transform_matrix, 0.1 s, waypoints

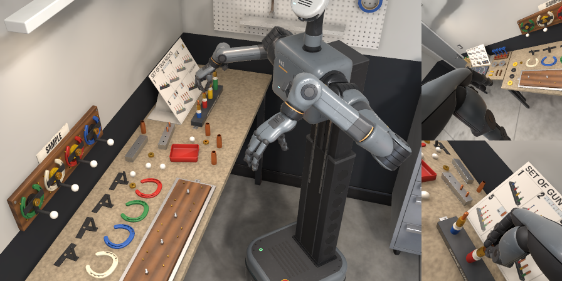R 205 -622 1002, -1 1 -100, 94 -33 -1, 0, tips 15 38 123, 24 51 124, 6 55 124, -14 43 56. L 472 382 1430, 0 0 -100, -100 0 0, 96, tips 17 13 122, 29 -106 123, 6 -107 125, -18 -107 121. Base. Camera 1052 1258 2318, -33 -71 -63, -90 44 -3
right matrix: 0.329 0.944 -0.013 0.205 0.944 -0.329 0.007 -0.622 0.002 -0.014 -1.000 1.002; gripper: 0.000; thumb: 0.015 0.038 0.123; index: 0.024 0.051 0.124; middle: 0.006 0.055 0.124; ring: -0.014 0.043 0.056
left matrix: 0.000 -1.000 0.000 0.472 -1.000 0.000 0.000 0.382 0.000 0.000 -1.000 1.430; gripper: 0.096; thumb: 0.017 0.013 0.122; index: 0.029 -0.106 0.123; middle: 0.006 -0.107 0.125; ring: -0.018 -0.107 0.121
base: 0.000 0.000 0.000

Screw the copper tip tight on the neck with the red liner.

right matrix: 0.704 0.711 0.001 0.207 0.711 -0.704 0.003 -0.625 0.003 -0.002 -1.000 1.003; thumb: 0.021 0.066 0.110; index: 0.023 0.038 0.118; middle: 0.006 0.042 0.117; ring: -0.013 0.043 0.056
left matrix: 0.000 -1.000 0.000 0.472 -1.000 0.000 0.000 0.381 0.000 0.000 -1.000 1.430
base: 0.000 0.000 -0.001
